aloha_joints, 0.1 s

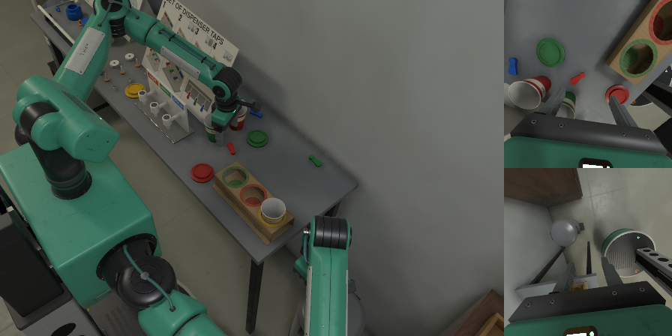R joints 90 84 -75 129 -81 101 -44, 403 -397 200, 1 1 -100, -100 0 -1, 51. L joints 110 35 -115 107 101 -73 2, 554 146 119, 1 0 -100, -90 -43 -1, 85. Torso joints 567. Base. Camera -11 -630 1189, 40 46 -79, 78 -62 4
[1.914, 0.615, -2.006, 1.873, 1.767, -1.267, 0.043, 0.78, 1.574, 1.459, -1.313, 2.248, -1.406, 1.761, -0.768, 0.46, 0.567, 0.000, 0.000, 0.000]

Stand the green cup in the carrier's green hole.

[1.928, 0.707, -2.034, 1.871, 1.758, -1.284, 0.112, 0.78, 1.574, 1.460, -1.313, 2.249, -1.407, 1.761, -0.768, 0.46, 0.567, 0.000, 0.000, 0.000]
